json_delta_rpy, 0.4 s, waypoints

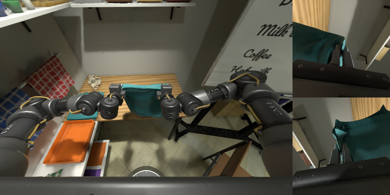R 557 -98 430, 95 0 -31, -31 0 -95, 7. L 560 152 431, 95 0 -31, 31 0 95, 8. Base. Head 0 49. Camera 128 0 829, 66 0 -75, 0 -100 0

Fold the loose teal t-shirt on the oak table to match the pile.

{"right": {"position": {"x": -20.0, "y": 0.0, "z": -50.0}, "rotation": {"roll": 0.0, "pitch": 6.5, "yaw": 0.0}, "grip": 0.04}, "left": {"position": {"x": -20.0, "y": 0.0, "z": -50.0}, "rotation": {"roll": 0.3, "pitch": 6.4, "yaw": 0.0}, "grip": 0.06}, "base": {"forward": -0.1, "left": 0.0, "turn_left": 0.0}}
